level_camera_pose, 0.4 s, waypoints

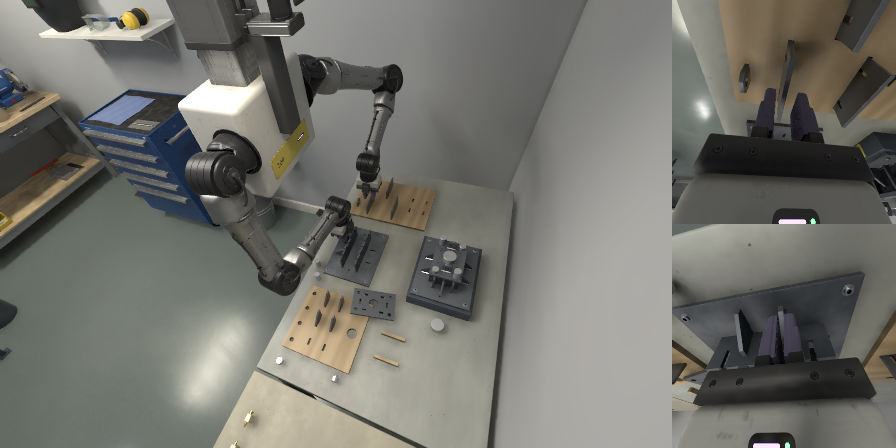R -98 978 749, 0 100 0, 39 0 92, 6. L 22 949 942, 0 100 0, 92 0 -40, 22. Base. Camera 1022, -10 76 64, 99 13 0
R475744437500600500539500592006 L506737485500600500592500460022 B500500500

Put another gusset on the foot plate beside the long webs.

R477745437499600500540500592000 L506740485
